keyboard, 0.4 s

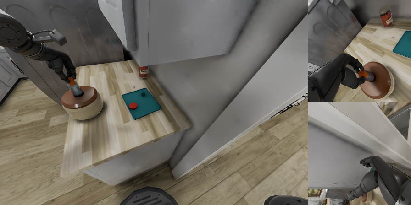R 143 -80 110, -80 2 61, 57 37 73, 96, tips 15 -12 123, 21 106 124, 4 106 125, -13 107 122, -28 104 102. L -340 258 373, -2 100 -3, 13 -2 -99, 15, tips 15 -29 124, 24 -58 126, 6 -59 125, -10 -43 56, -22 -42 51. Base. Camera 460, 4 72 69, 100 -6 0

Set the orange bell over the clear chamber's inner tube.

L> f7 w1 x15
